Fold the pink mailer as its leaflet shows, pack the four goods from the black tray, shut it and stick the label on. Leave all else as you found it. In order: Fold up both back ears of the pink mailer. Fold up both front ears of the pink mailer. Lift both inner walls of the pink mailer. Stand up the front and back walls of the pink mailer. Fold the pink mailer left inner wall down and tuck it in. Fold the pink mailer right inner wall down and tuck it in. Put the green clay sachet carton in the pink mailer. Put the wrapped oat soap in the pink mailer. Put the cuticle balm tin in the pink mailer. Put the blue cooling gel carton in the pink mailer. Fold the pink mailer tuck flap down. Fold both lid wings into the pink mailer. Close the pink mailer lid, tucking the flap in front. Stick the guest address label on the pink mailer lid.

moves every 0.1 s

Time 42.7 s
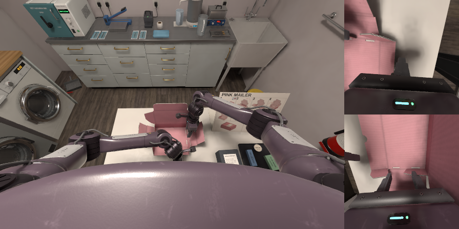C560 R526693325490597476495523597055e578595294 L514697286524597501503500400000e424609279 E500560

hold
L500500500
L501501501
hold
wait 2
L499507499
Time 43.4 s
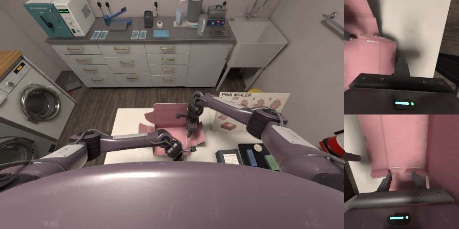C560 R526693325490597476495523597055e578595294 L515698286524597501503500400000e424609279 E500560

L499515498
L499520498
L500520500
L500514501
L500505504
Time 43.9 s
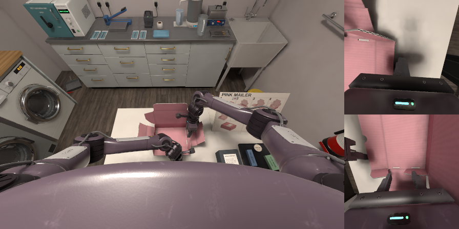C560 R526693325490597476495523597055e578595294 L514707286524597501503500400000e426611278 E500560

L499497507
L499492509
L499487511
L500484513e499493509
L500485518e500492511
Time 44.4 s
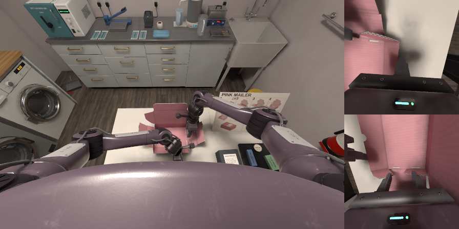C560 R526694325490597476495523597056e578595294 L514702291524597500503500400000e426609280 E500560

L500487521
R501508496501500499500 L500491524
R501509496505500500500 L500495525
R501511496508501500500 L499499518
R501511496510501500500
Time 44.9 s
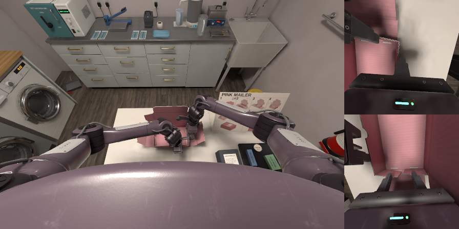C560 R526695326490599489496511599055e584596291 L514697302524597500502500400000e427606284 E500560

R501511496510501500500
R500511496508501500500
R500511495505501500500
hold
hold
hold
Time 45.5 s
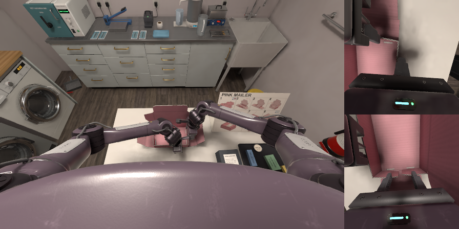C560 R526695326489599501497499600054e590596286 L514697302524597501503500400000e427606284 E500560

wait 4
L499499499
hold
hold
hold
L499490496
L497479493500499500510
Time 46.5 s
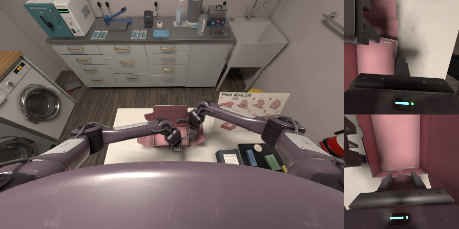C560 R526695326489599501497499600054e590596286 L514694300524597501503500400000e426606284 E500560

L486473497499494500507
L474474504498489501509
L466479511497485502500
L463484514496483503512
L461487515496483503500
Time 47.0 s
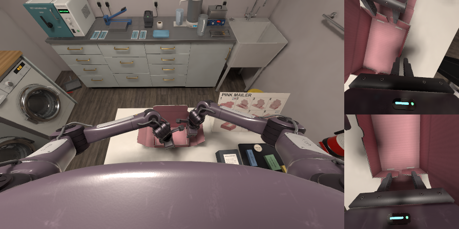C560 R526695326489599500497499600054e590596286 L500683304521598502525496403010e414603282 E500560

L461488516496483502506e477488498
L462489514496483502500
L463491512497483503509
L464495510498483503500
L465498508498482503503
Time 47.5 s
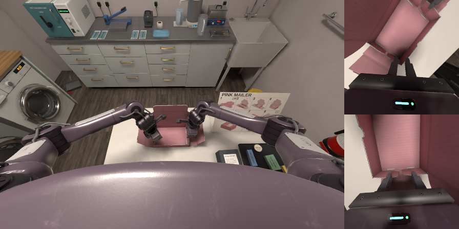C560 R526695326489599500497499600054e590596286 L477678312515599502558493419022e402597278 E500560

L465500505498482504500
L466500505498483504504
L467501505498483503500
L467501505498483503503
L466501504499483504500
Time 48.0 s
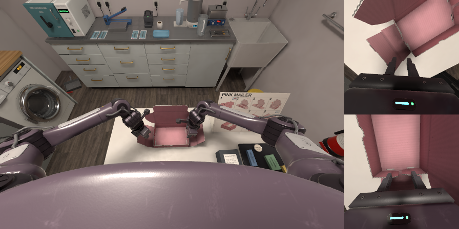C560 R526695326489599500497499600054e590596286 L458678315508600502582494444029e394593273 E500560

L466501504499483504503
L466501504498482504500
L467501504498482503500
L470504504499483503500
L473507503499483503500
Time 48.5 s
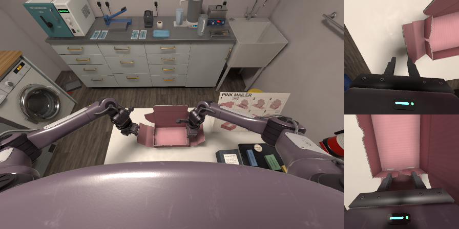C560 R526695326489599500497499600054e590596286 L440680318501600501597499475032e388589268 E500560

L481512502499484502500
L489517502500485501503
L495518501500487500500
L497515500500490500500e503503501
L498511499500493500500
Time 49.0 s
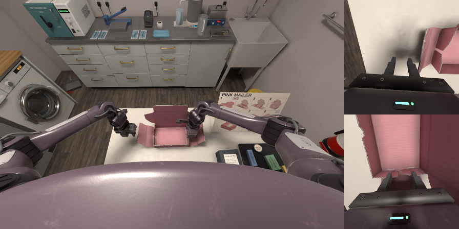C560 R526695326489599500497499600054e590596286 L435688319500600500600500498032e389591267 E500560

L499507500501495500500
L500504499500497500500
hold
hold
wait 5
L502499500
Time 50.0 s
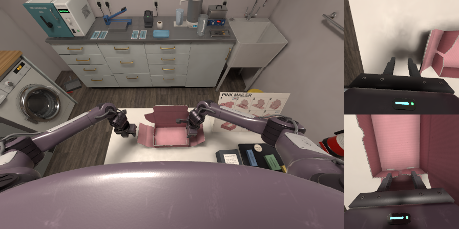C560 R526695326489599500497499600054e590596286 L434690319500600500600500503035e389592267 E500560

hold
hold
hold
L506498500
L511497501501500500503
L514494501
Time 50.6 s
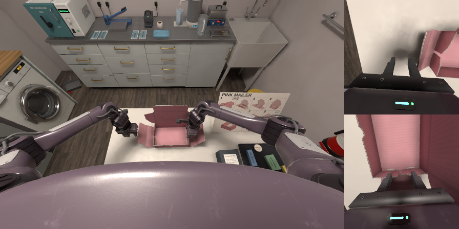C560 R526695326489599500497499600054e590596286 L437689319500600500600500503035e390593267 E500560

L515490500500500501510
L518488500
L521488500500500500519
L524488500500500503500e514503517
L527488500500500506507e520500526
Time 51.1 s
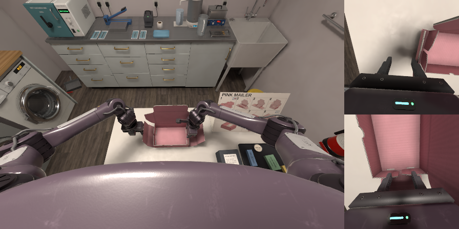C560 R526695326489599500497499600054e590596286 L447683320498600500600502503055e395594273 E500560

L528490501500500507500e523497531
L527493500499500507504e526495533
L526496500499500508500e531495532
L527499500499500508500e536492533
L526503499500500508500e538489532
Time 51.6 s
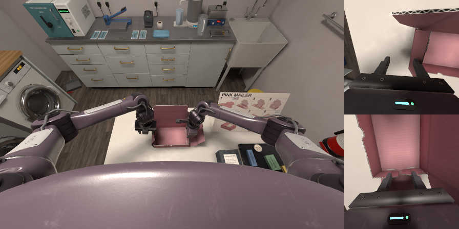C560 R526695326489599500497499600054e590596286 L462681320484599499599516503066e410591290 E500560

L524506499500500507507e538490527
L522509500500500506500e537494520
L521511500500500504500e535497514
L518515500500500502500e528498509
L514520499e521500505
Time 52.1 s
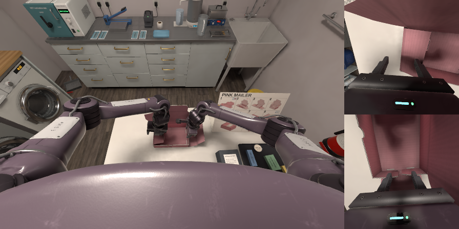C560 R526695326489599501497499600054e590596286 L473687320473596499596527503072e429588300 E500560

L508522499500500497500e511505500
L503523499500500495494e500507496
L499525499500500494500
L497525499500500493485
L495523499501500492500
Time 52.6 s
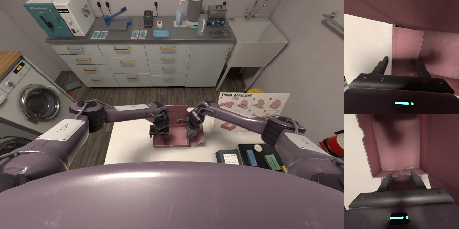C560 R526695326489599501497499600054e590596286 L475699320482598499598518503067e429591298 E500560

L494521499501501492478
L493517499500500491500
L495514499500500491490
L494508499500500493484
L494503499500500495475
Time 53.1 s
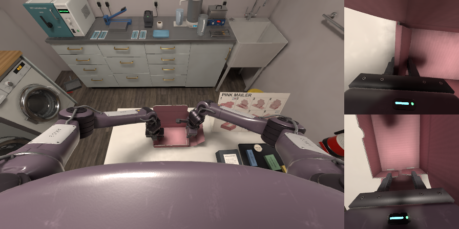C560 R526695326489599501497499600054e590596286 L472708320496600500600504503032e420593293 E500560

L494501499
L494500499500500501490
L496500499500500502491
R502511493 L496499499500500502492
L497498499500500502493
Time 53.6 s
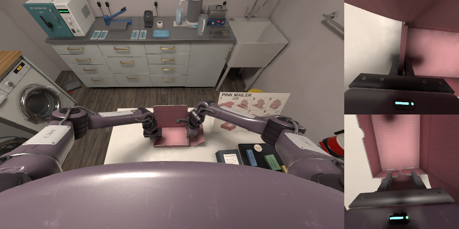C560 R526695326489599500497499600054e590596286 L471707320501600500600499502014e416593292 E500560

L497497499500499502493
L499497499500500501495
L499498500500500500495
L499498500500500500495
hold
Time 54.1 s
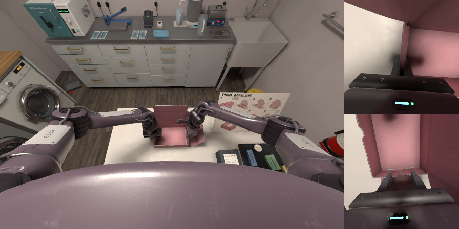C560 R526695326489599500497499600054e590596286 L470707320499600500600501502009e416592293 E500560

hold
hold
L499503500
L499507500
L499509500
L499512500
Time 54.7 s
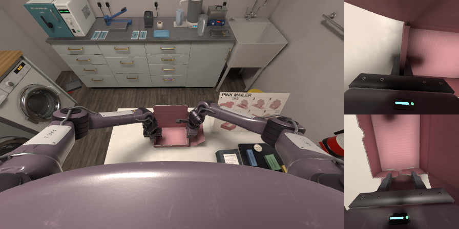C560 R526695326489599501497499600055e590596287 L470708321500600500600500502009e417593293 E500560

L499516500
L499518500
L499516499
hold
hold
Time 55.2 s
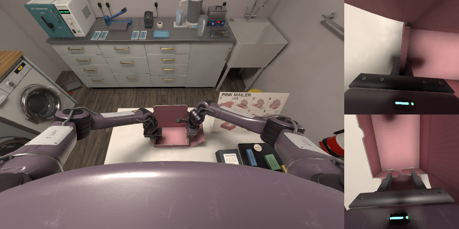C560 R526695327489599501497499600054e589596288 L470709322500600501600500502010e418594294 E500560

R501501494 L500507498e504501502
R501492494499501499500 L500503498e502499502
R502483496499506499500 L500502498
R505477498499511499493
R509480498499515499500
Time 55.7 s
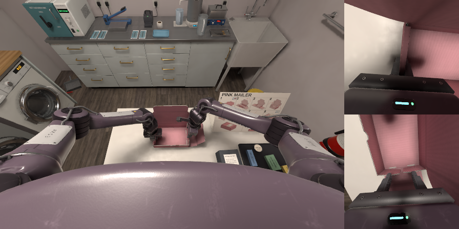C560 R527688324490600500506501600056e593595285 L470709320500600501600500502009e417593292 E500560

R511485498499517499489
R512487498499518499500
R511486498498518499491
R513488497498517499500e508494498
R513490497499517499500
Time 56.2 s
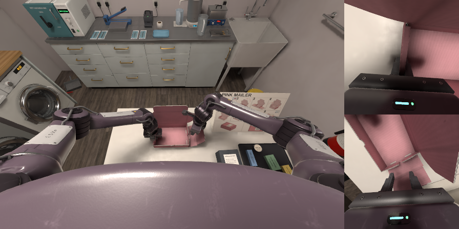C560 R534681323492600500539503592041e598593283 L470709320500600501600500502009e417593293 E500560

R514493498499518499500
R516496498499518498497
R517498498499517498500
R518500499499517499500 L499501498
R518501499499518499500
